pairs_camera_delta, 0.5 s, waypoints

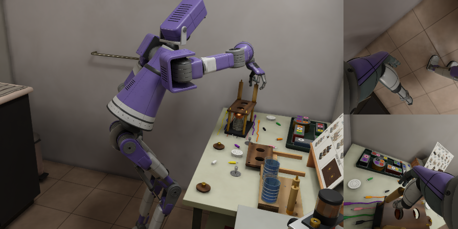R 499 -170 1861, -4 93 37, 69 29 -66, 56, tips 14 12 124, 24 82 125, 6 83 126, -10 40 64. L -248 239 2162, -28 82 -50, -4 -53 -85, 96, tips 15 12 123, 21 -106 124, 4 -106 125, -13 -107 122. Base. Camera 1512, 5 -93 -37

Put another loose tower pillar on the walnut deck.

R: position x=+1 y=-18 z=-7 grip=+1 thumb thumb_x=+0 thumb_y=-1 thumb_z=+0 index index_x=+0 index_y=+1 index_z=+0 middle middle_x=+0 middle_y=+1 middle_z=+0 ring ring_x=+0 ring_y=+0 ring_z=+1 | base forward=+0 left=+0 turn_left=+0.0
